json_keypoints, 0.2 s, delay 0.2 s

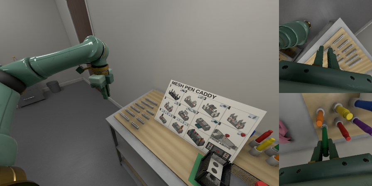R 624 -495 152, 20 -8 -98, 34 94 -1, 16. L 431 333 279, 0 0 -100, 98 18 0, 13. Base. Camera 150 35 548, 76 33 -56, 39 -92 0
{"right": {"points": [599.1, -485.1, 269.5, 617.3, -511.9, 152.5, 629.8, -477.8, 152.3]}, "left": {"points": [431.4, 332.3, 398.9, 447.3, 335.7, 278.8, 415.1, 329.6, 278.9]}, "base": [0.0, 0.0, 0.000]}

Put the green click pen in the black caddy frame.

{"right": {"points": [585.1, -468.6, 352.1, 606.3, -487.7, 235.1, 613.2, -468.4, 235.0]}, "left": {"points": [431.7, 332.3, 398.7, 447.6, 335.7, 278.7, 415.3, 329.7, 278.8]}, "base": [0.0, 0.1, 0.000]}
